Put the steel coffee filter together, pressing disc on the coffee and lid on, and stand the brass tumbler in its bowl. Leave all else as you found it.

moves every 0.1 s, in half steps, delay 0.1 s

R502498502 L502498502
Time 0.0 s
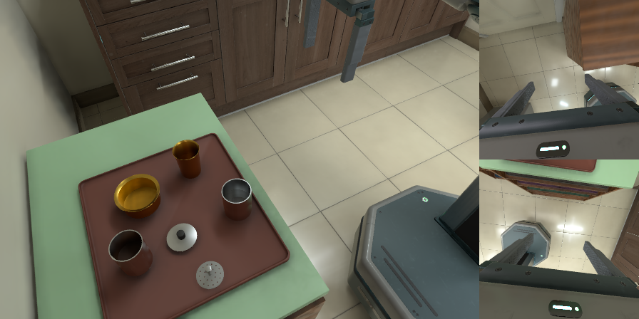C551 R544603399500600500459500591128e555549481 L565619164500600500459500591128e642563198

B504500500
B515500500
B528500500
B539500500
B546500500
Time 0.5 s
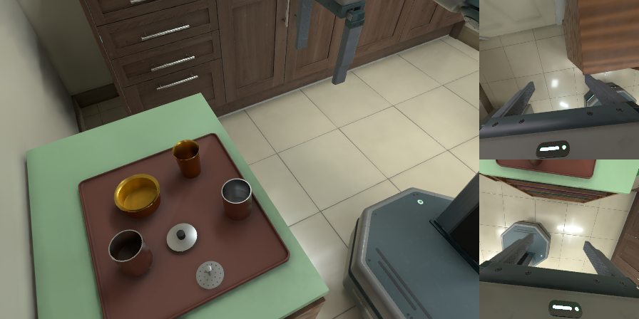C551 R537602396500600500459500591128e549549479 L558619161500600500459500591128e637563196

B547500500
B542500500
B533500500
B520500500
hold
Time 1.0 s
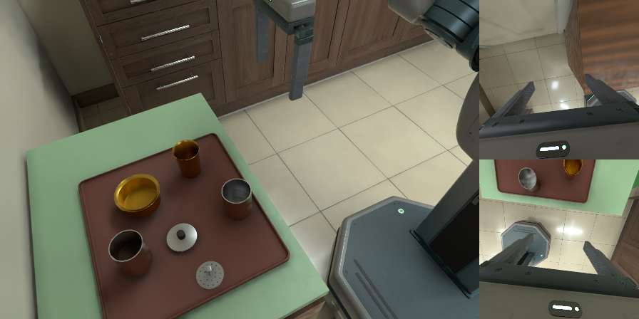C551 R517603386501600500459500591128e529549470 L538620152500600500459500591128e617563187

hold
hold
hold
hold
hold
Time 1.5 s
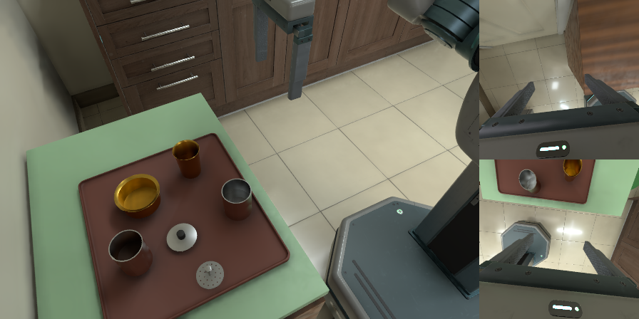C551 R517602386500600500459500591128e528549469 L538619152500600500459500591128e615563186

hold
hold
R484504484500500500460 L502498502
R465510463500502500460
R440516434500502500474
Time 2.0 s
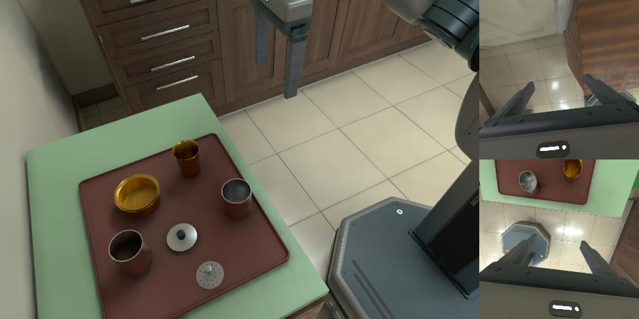C551 R515603384501600500459500591088e525549467 L538619152500600500459500591128e615563186

R422522416e438476418
R413524404500502502500e433476404
R407526399500504502500e433480396
R405526397e435486392
R403528395498504502500e439494390
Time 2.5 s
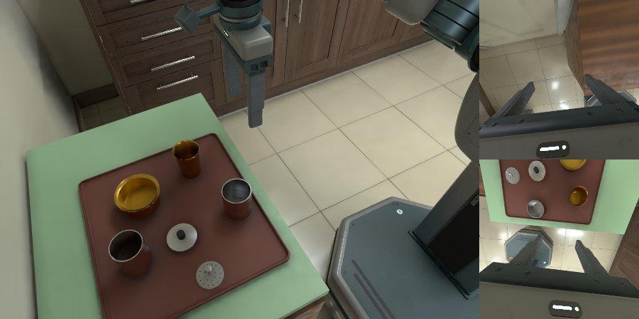C551 R497608364501600501461499592084e512544447 L537620152500600500459500591128e615563186

R403528395498504502500e443498386
R403526395e447504383
R403526395498504504500e451508379
R403526395e457512379
R403526395498504504500e461518375
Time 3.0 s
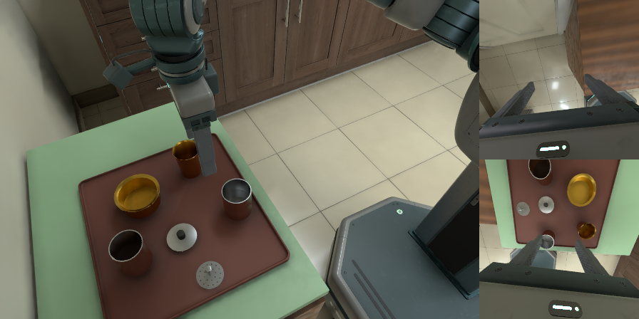C551 R479614344501600501463500593084e504544428 L537620152500600500459500591128e615563186

R403526397e467522373
R403526397498504504500e472526365
R405526399e478530361
R413522406498504504500
R422518418
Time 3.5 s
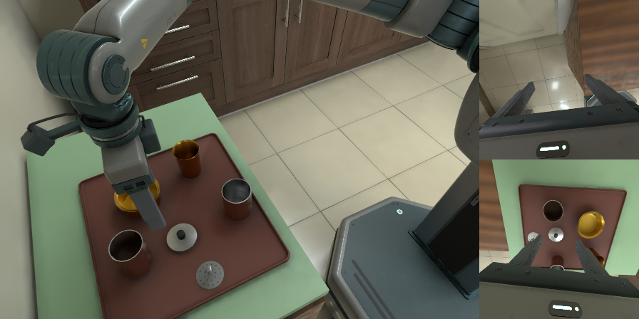C551 R459620322501600501466500594084e497548401 L537620152500600500459500591128e615563186

R442514438
R459510459
R477504477
hold
hold
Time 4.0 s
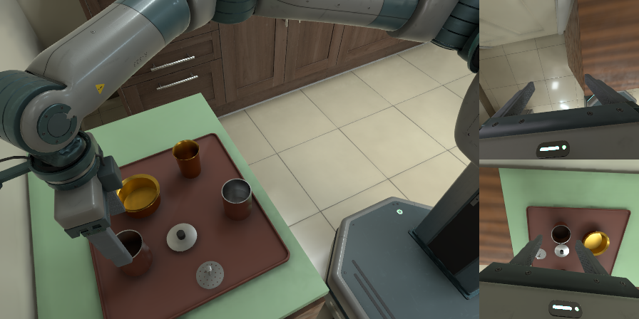C551 R449623311500600500466500594084e497553383 L537620152500600500459500591128e615563186

hold
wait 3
R502496504
R502496506
hold
hold
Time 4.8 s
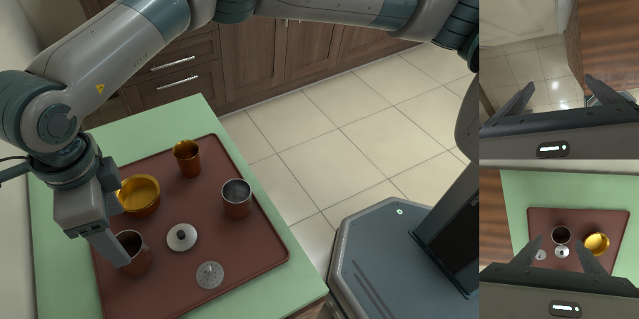C551 R449623311500600500466500594084e497553383 L538620152500600500459500591128e615563186

hold
hold
R498518504500508500500
R496540506500512500500
R494560508500516500500
R494566508500512500500
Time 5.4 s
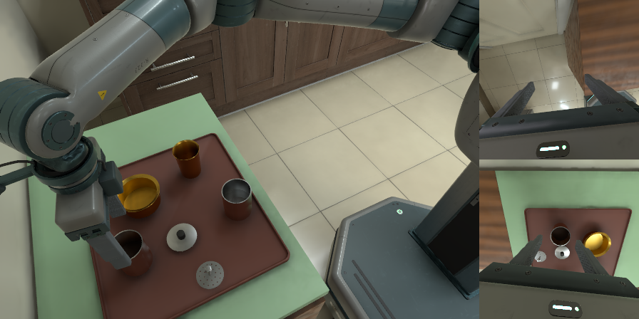C551 R448626312500600500470500596084e497554383 L538620152500600500459500591128e615563186

R498566506500508500500
R500562504
R502552502500502500500
R502542502
R502524502
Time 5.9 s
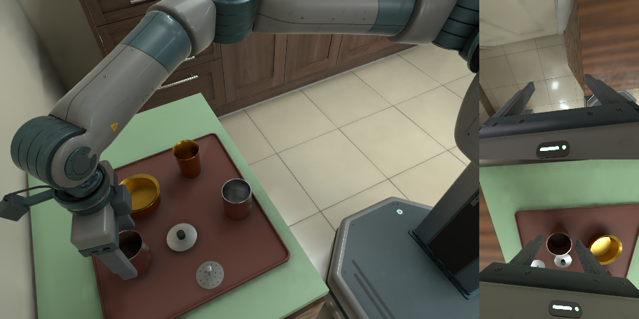C551 R448639312500600500475500597084e495561383 L538620152500600500459500591128e615563186

hold
hold
R502500502500500500464
hold
hold
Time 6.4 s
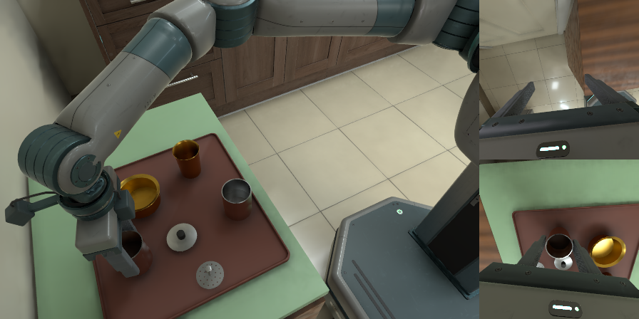C551 R448642312500600500475500597059e495563383 L538620152500600500459500591128e615563186

hold
R502494502
R502478502
R502456502
R508434506e506464502
R520426515e506456514
R543432529e507452546
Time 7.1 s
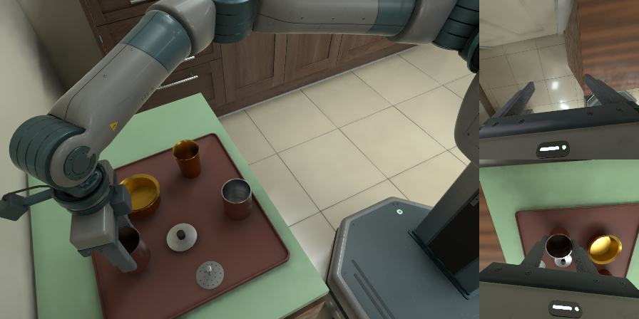C551 R448637312500600500475500597059e495560383 L537620152500600500459500591128e615563186

R569442546
R590450558
R602454565
R608456569
R610458569e519466595
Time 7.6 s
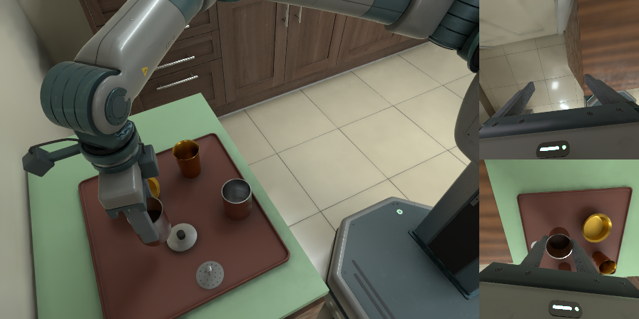C551 R461625321499600500475500597059e497550399 L537620152500600500459500591128e615563186

R610462569e522470589
R608468569e524472583
R598476563
R585480554
R565486542
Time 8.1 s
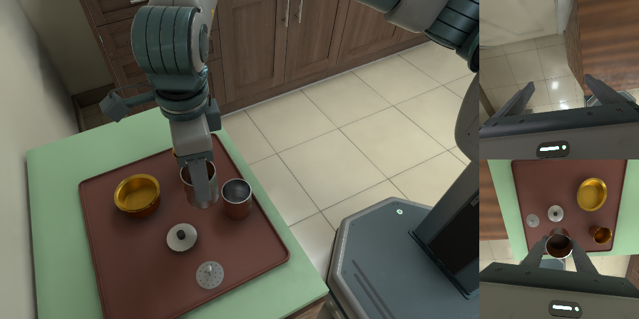C551 R483617335499600500475500597059e501543418 L538620152500600500459500591128e615563186

R545490529
R528494517
hold
hold
hold
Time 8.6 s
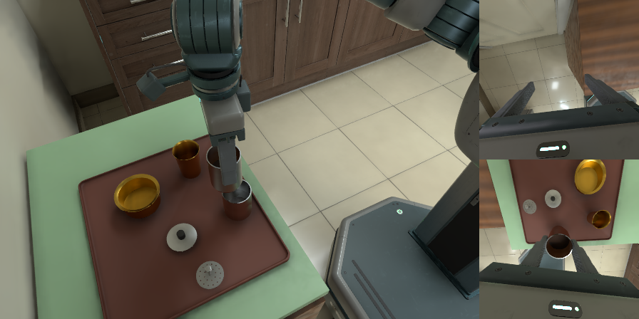C551 R492616341500600500475500597059e503542425 L537620152500600500459500591128e615563186

hold
R512512504
R522524505
R524532507
R520530505498500500500
R512528504
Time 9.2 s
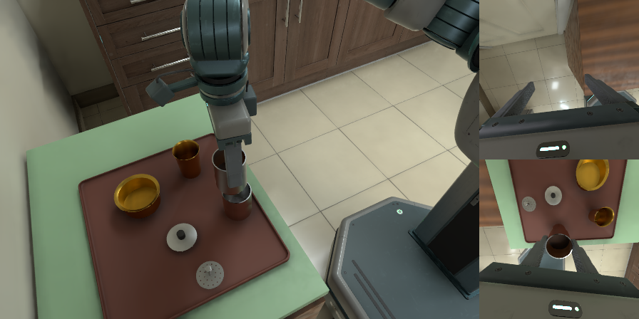C551 R494619341500600500475500597059e503544425 L537620152500600500459500591128e615563186

R506526502
R502526502e494512492
R502526502e496506494
R502524502e496508494
R502520502
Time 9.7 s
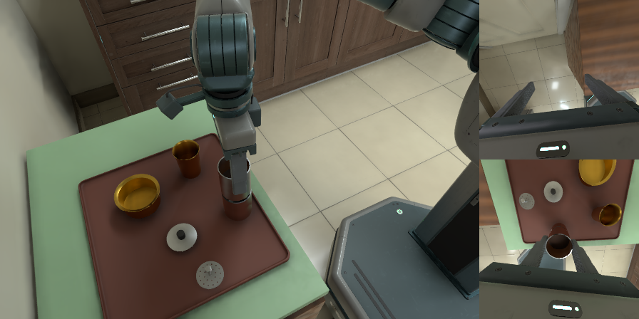C551 R496625341500600500475500597059e502546426 L537620152500600500459500591128e615563186

R502512502
hold
R500508502
hold
hold
R500508502500500500519
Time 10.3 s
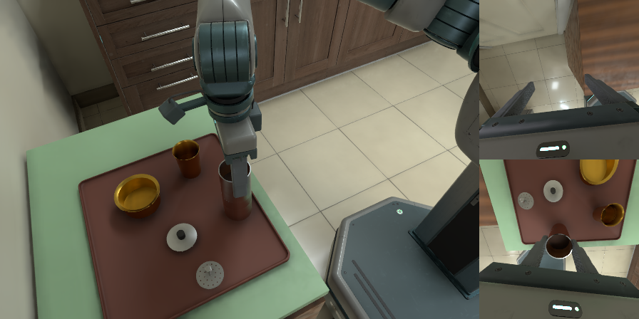C551 R496627341500600500475500597059e502547425 L538620152500600500459500591128e615563186

hold
hold
hold
R504486502
R502466502
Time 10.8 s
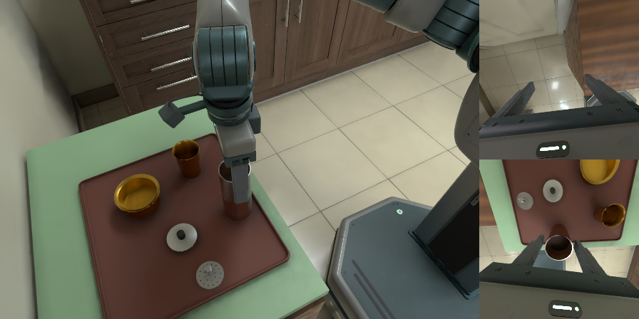C551 R496628341500600500475500597078e502547425 L537620152500600500459500591128e615563186

R500438500
R498416496
R495414480
R485430458e499462454
R474458429500500500460
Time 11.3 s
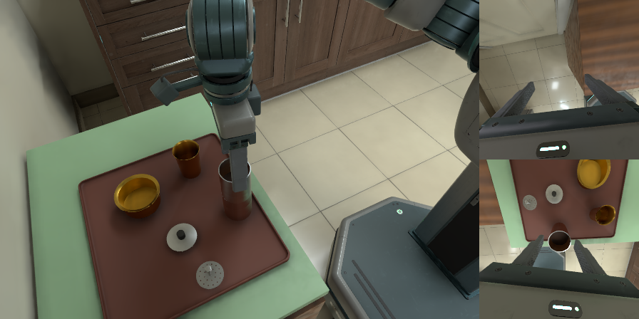C551 R495616340500600500475500597078e503542425 L538619152500600500459500591128e615563186

R465484403500500500460
R459514391500500500462
R459542391
R465570405
R470592421e478552413
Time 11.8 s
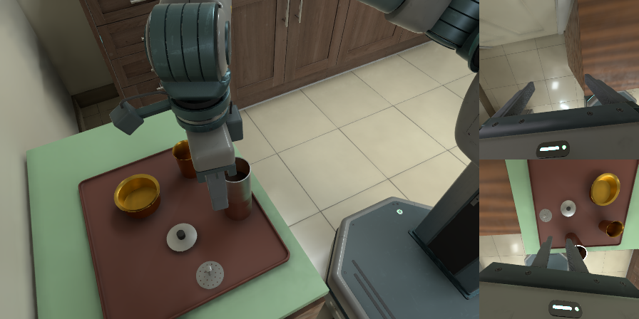C551 R488614321501600501475500597034e500540405 L537620152500600500459500591128e615563186

R476600439e482556431
R481596453e486552444
R487580466
R491558478
R494536486
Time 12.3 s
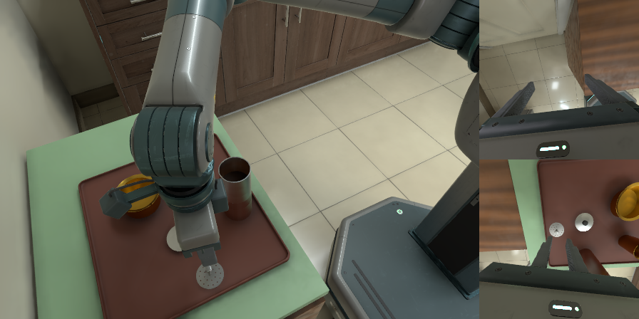C551 R484633308501600501475499597034e497550391 L537620152500600500459500591128e615563186

R498518494498500502500
hold
hold
hold
R500516504
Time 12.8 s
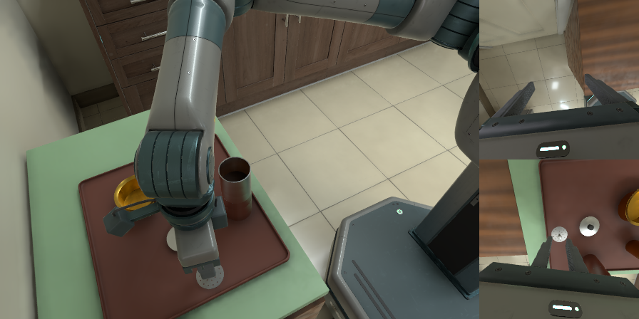C551 R483637305500600500475500597034e496553389 L538620152500600500459500591128e615563186

R500534504
R500548504
R500552504
R500544502
R502534502
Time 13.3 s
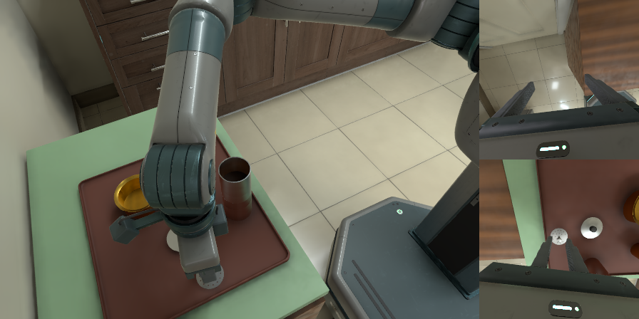C551 R483645306500600500475500597034e495558388 L537620152500600500459500591128e615563186

R502518502
R502508502
hold
R500500502500500500465
hold
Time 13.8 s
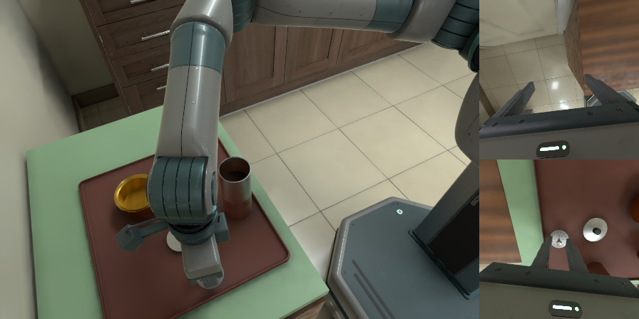C551 R483649306500600500475500597034e495560388 L538620152500600500459500591128e615563186

hold
R502498502
hold
hold
hold
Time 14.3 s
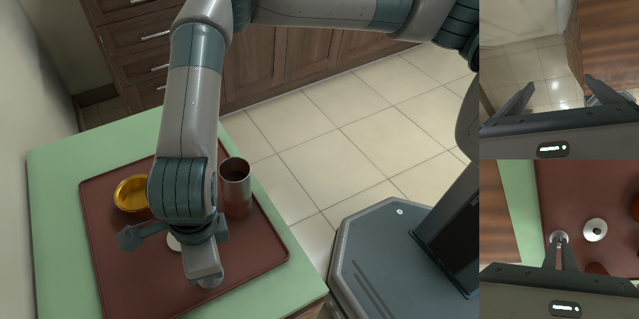C551 R483649306500600500475500597010e495560388 L538620152500600500459500591128e615563186

hold
R502494502
R502476502
R502450506
R506418516e508456516
R509394530e511440530
R515382546e515434546
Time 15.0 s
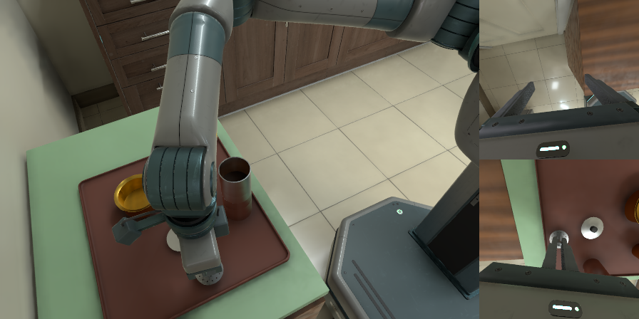C551 R483643306500600500475500597010e496556389 L537620152500600500459500591128e615563186

R518380561e516436558
R520382569e520440567
R524386575
R528400587
R531418599
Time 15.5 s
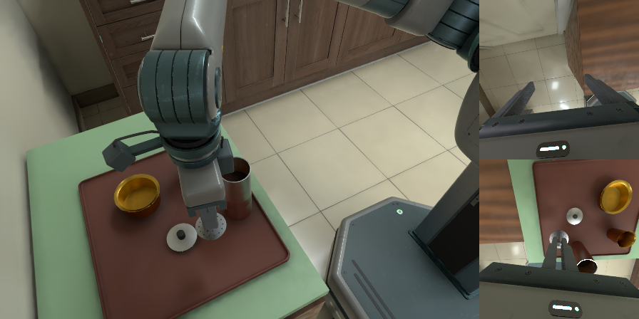C551 R486618318499600499475501597010e499542403 L538620152500600500459500591128e615563186

R531444601
R529466595
R524484575
R517492554
Re507498522
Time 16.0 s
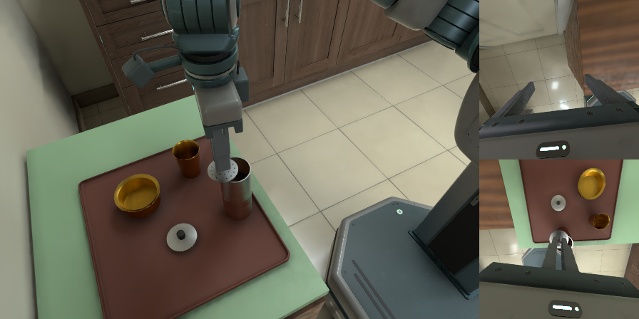C551 R492607338500600499475500597010e504539424 L538619152500600500459500591128e615563186

R506498516
hold
hold
hold
R510510504
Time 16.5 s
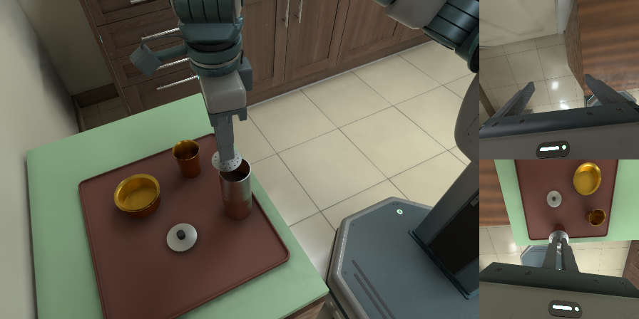C551 R493606341500600500475500597010e505538425 L537620152500600500459500591128e615563186

R520522507
R522530507
R516532504
R508532502
R504534502
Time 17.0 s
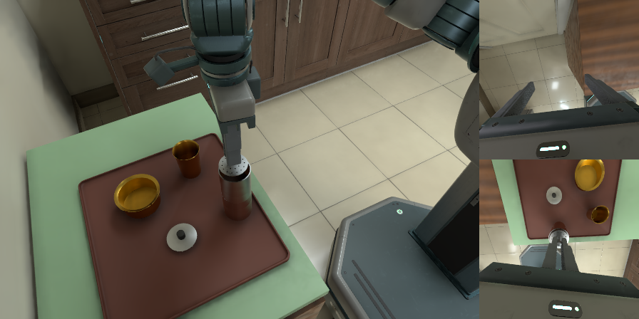C551 R495611341500600500475500597010e505540426 L538620152500600500459500591128e615563186

R502538502
R502540502
R500544502
R500544502e492518496
R502538502
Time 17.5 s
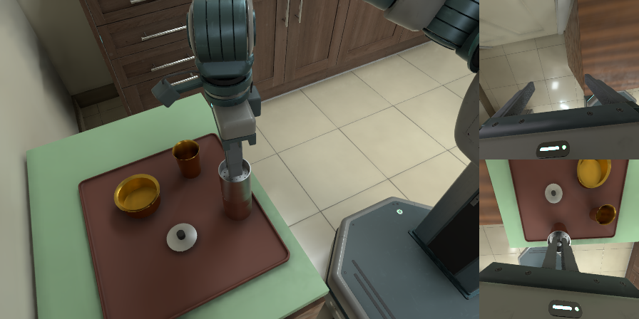C551 R495620341500600500475500597010e503544426 L538620152500600500459500591128e615563186

R502528500
R502516502
R502508502
hold
hold
R500504502500500500510
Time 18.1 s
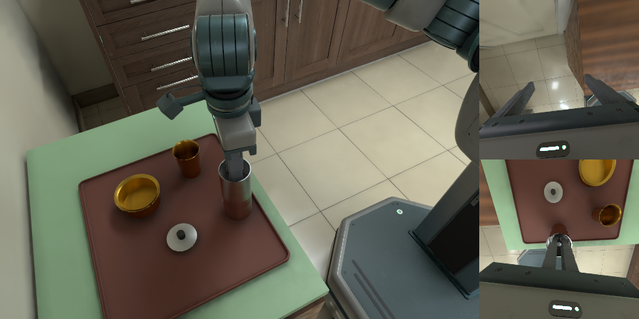C551 R496624341500600500475500597010e502546426 L538620152500600500459500591128e615563186

R500504502500500500508
hold
hold
R502484502
R502460502
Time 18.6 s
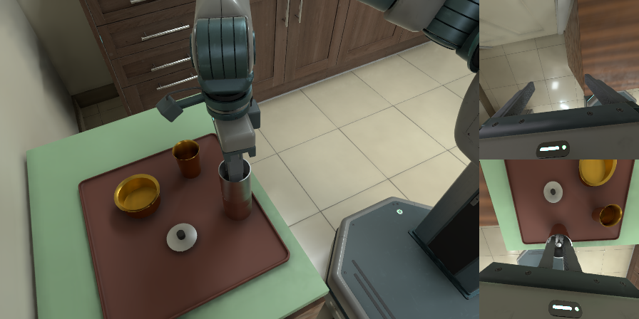C551 R495625341500600500475500597018e502546425 L537620152500600500459500591128e615563186

R496436498
R488420494
R465428481e503468474
R437454464
R415494452500500500519
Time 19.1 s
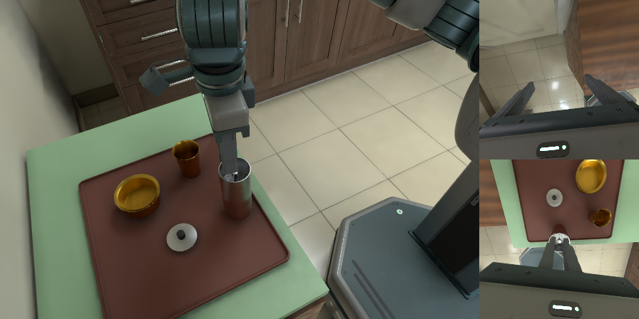C551 R490612338500600500475500597018e503540423 L538619152500600500459500591128e615563186

R407538447
R413576452
R425602460e472556437
R439610466
R451604473
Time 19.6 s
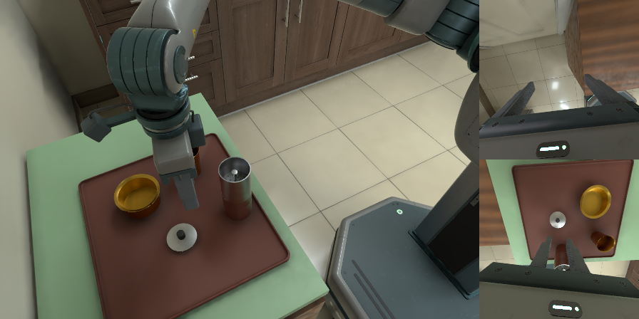C551 R475624329501600500475500597037e499547411 L537620152500600500459500591128e615563186

R461586479
R472566485
R482542494
hold
hold
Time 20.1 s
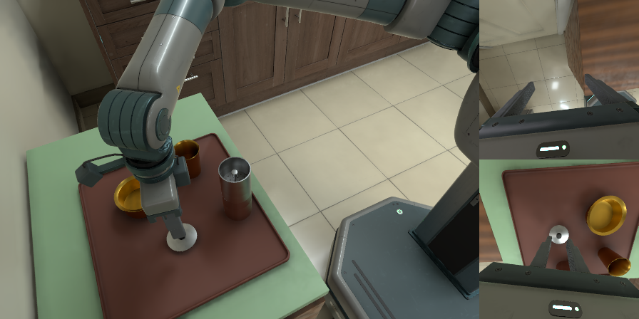C551 R468639325500600500475500597037e496556404 L537620152500600500459500591128e615563186

R500500502
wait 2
R500514502
R502530502
R502544502
R502548500
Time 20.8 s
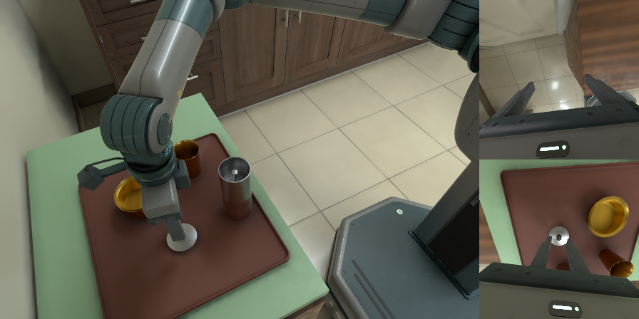C551 R467642324500600500475500597037e495559404 L538620152500600500459500591128e615563186

R502542500
R500532502
hold
hold
hold
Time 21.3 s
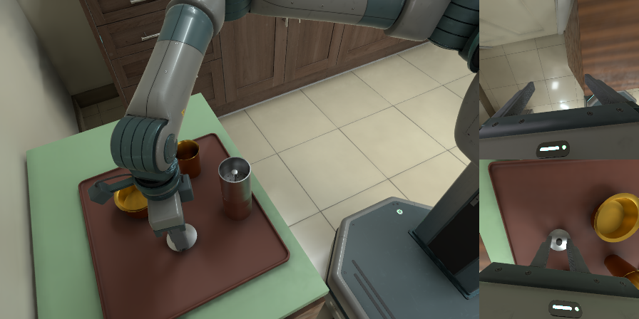C551 R468650324500600500475500597037e495562403 L537620152500600500459500591128e615563186

R502500502500500500469
hold
hold
hold
R502494502
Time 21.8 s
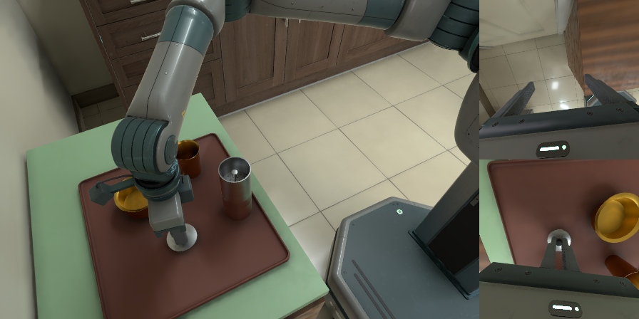C551 R468650324500600500475500597014e495563403 L538620152500600500459500591128e615563186

R502478502e502486498
R502454502e504474500
R508422506e508458508
R516400512e510452512
R528384519e515442526
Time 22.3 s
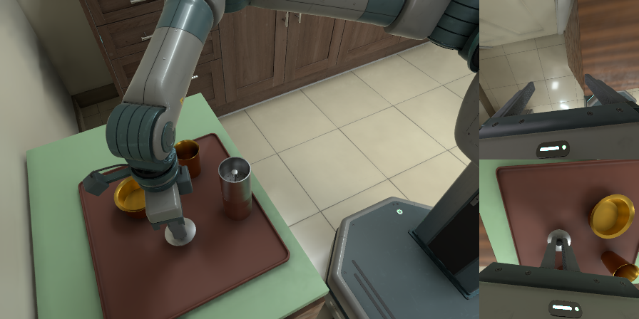C551 R468642325500600500475500597014e495559404 L537620152500600500459500591128e615563186

R535380523e517440528
R543380529e519442533
R549384533e521444535
R561398540500500498500e525448545
R571414546e527452551
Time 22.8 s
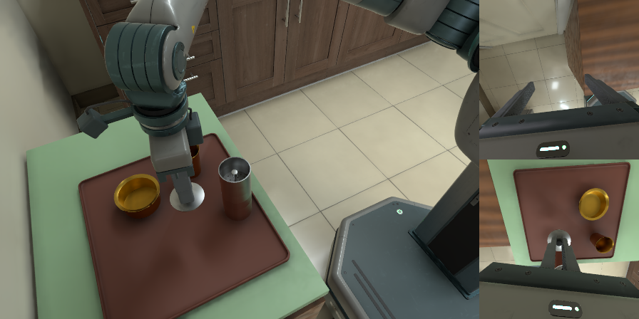C551 R476618330499600500475500597014e499546411 L538620152500600500459500591128e615563186

R577442548
R573464548
R559482540
R543492529
R526496517
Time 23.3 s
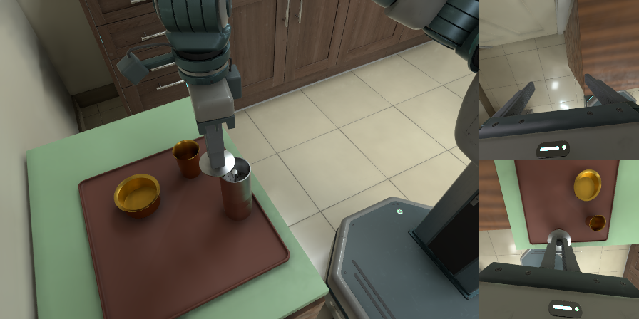C551 R489608339499600500475500597014e504539423 L538620152500600500459500591128e615563186

hold
hold
hold
hold
R514510506
R526520509
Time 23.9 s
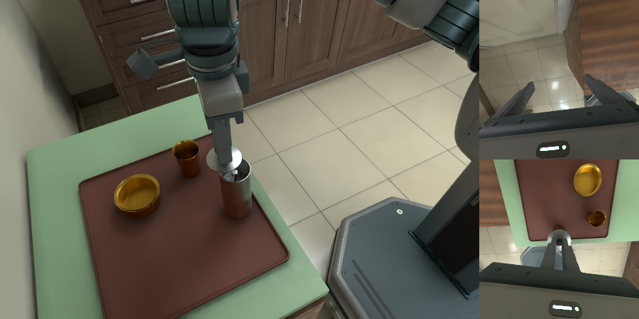C551 R492608340500600500475500597014e505539425 L537620152500600500459500591128e615563186

R528526509
R522528507
R512528504
R506528502
R502526502
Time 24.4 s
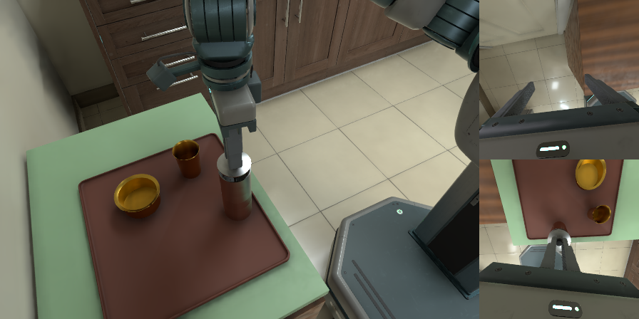C551 R496613341500600500475500597014e504541426 L538620152500600500459500591128e615563186

R502522500
R502516502
hold
hold
R500504502
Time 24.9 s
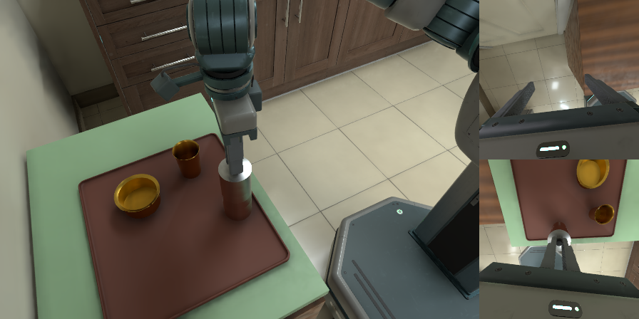C551 R496616341500600500475500597014e503543426 L538620152500600500459500591128e615563186

hold
hold
R500504502500500500513
hold
hold
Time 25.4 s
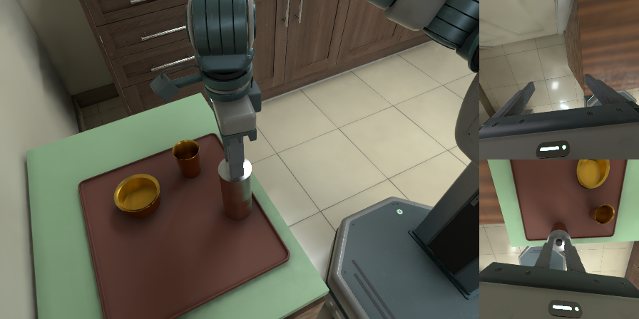C551 R496617341500600500475500597027e503543426 L538620152500600500459500591128e615563186

R502498502
R502488502e502490498
R500468504e506480498
R492452512
R477444525
R459454545500500500540
